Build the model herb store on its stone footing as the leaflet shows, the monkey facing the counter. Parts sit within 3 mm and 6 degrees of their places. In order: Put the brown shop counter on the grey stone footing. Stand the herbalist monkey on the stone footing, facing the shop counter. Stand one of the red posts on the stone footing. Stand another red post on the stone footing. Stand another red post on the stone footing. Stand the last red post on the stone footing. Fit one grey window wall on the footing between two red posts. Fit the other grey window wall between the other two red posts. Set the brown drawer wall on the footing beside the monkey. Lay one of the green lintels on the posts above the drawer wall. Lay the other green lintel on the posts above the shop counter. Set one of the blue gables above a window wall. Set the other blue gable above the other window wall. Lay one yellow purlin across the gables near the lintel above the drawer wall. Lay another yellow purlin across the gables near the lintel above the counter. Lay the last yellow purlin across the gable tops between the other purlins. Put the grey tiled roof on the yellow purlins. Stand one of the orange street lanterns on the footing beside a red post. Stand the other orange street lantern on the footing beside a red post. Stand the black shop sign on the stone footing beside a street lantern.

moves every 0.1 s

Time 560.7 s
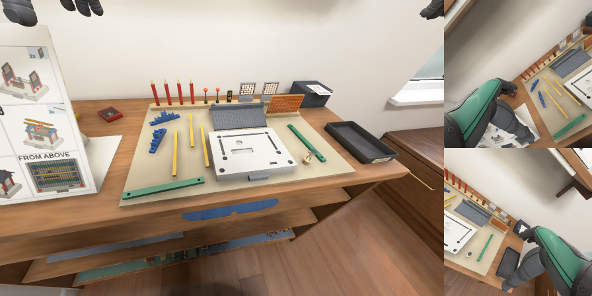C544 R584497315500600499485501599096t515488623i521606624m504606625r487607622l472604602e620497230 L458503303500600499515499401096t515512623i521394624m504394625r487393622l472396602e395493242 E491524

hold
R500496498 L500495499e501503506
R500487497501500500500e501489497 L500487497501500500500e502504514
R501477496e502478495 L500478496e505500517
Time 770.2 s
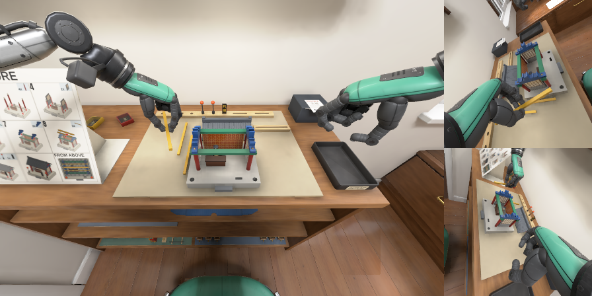C546 R559550305500600499423500563017t517525607i517570608m506544574r490540566l479539559e628529229 L464561327495600497409495459004t515465624i524446625m506445625r490458556l478458551e385522263 E500533

L521480501499480502500e509483508
L521481501499481502500e511481509
L521483500499481502500e514481510
L522485500498480502500
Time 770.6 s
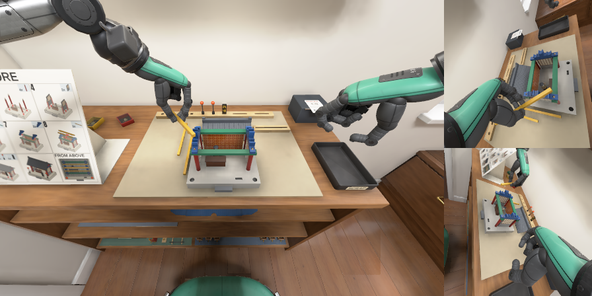C546 R559551305500600499423500563017t517525607i517570608m506544574r490540566l479539559e628529229 L473553328494600494424491435004t515465624i524446625m506445625r490458556l478458551e390515267 E500533

L522487501498480502500
L522488501498480501500
L521490500498480501500
L521491500498480501500
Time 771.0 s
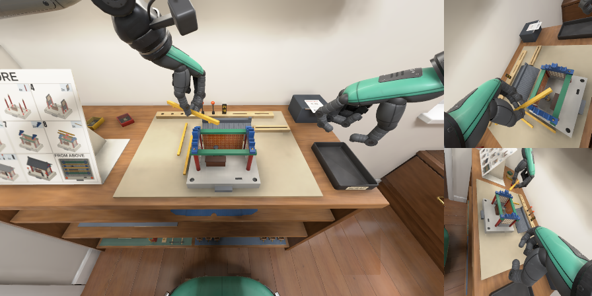C546 R559551305500600499423500563017t517525607i517570608m506544574r490540566l479539559e628529229 L482549328494599488447487416004t515465624i524446625m506445625r490458556l478458551e398508272 E500533

L521492501498481501500e525481511
L521495501498481501500
L521498501498480501500
L521501500498480501500
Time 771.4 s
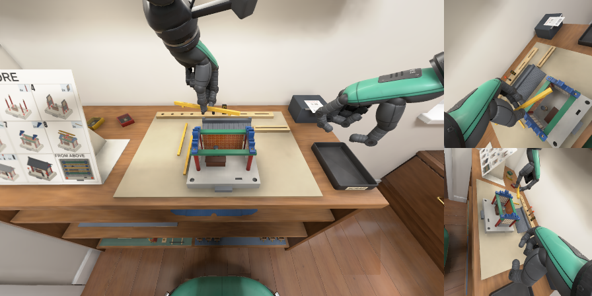C546 R559551305500600499423500563017t517525607i517570608m506544574r490540566l479539559e628529229 L491547328496599484473483405004t515465624i524446625m506445625r490458556l478458551e408501277 E500533

L520505500498481500500
L519511501498482500500
L515519500498486500500e520498508
L510525500499492500500e513501506
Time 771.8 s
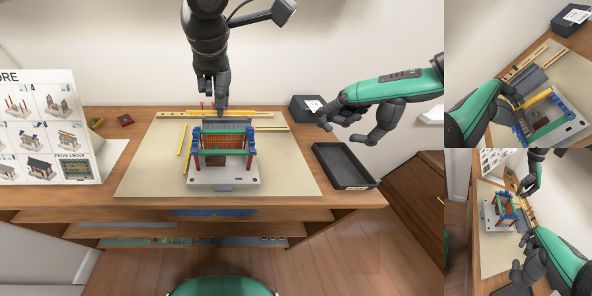C546 R559551305500600499423500563017t517525607i517570608m506544574r490540566l479539559e628529229 L499551328500598480498480402004t515465624i524446625m506445625r490458556l478458551e418499281 E500533

L504523500499497500500
L501517500
L500509500
L500503499
